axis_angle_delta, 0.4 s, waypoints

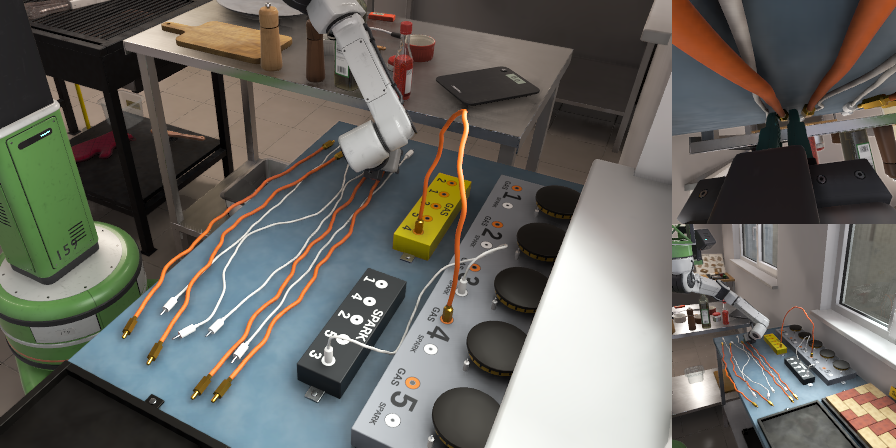R 716 318 20, -11 78 -61, -99 -15 -1, 13. Base. Camera 1152 -726 721, -37 70 -61, 88 48 1

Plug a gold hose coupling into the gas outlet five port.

position: 0.0 0.0 3.2; rotation: -0.85 -0.38 0.36 5.6; gripper: 0.0
base: 0.0 0.0 0.0
